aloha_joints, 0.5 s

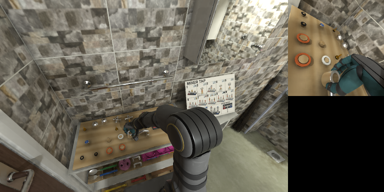R joints 6 9 13 132 66 20 -95, 427 112 54, 0 0 -100, 75 66 0, 26, tips 12 20 104, 20 58 105, 4 59 105. Torso joints 425. Camera 22 136 668, 75 -21 -63, -27 -96 0
[0.113, 0.151, 0.228, 2.300, 1.158, 0.352, -1.662, 0.32, 0.012, 0.020, 0.104, 0.020, 0.058, 0.105, 0.004, 0.059, 0.105, 0.425]

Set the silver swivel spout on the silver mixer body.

[0.104, -0.015, 0.138, 2.319, 0.637, 0.264, -0.918, 0.12, 0.016, 0.056, 0.088, 0.018, 0.040, 0.099, 0.004, 0.041, 0.097, 0.425]
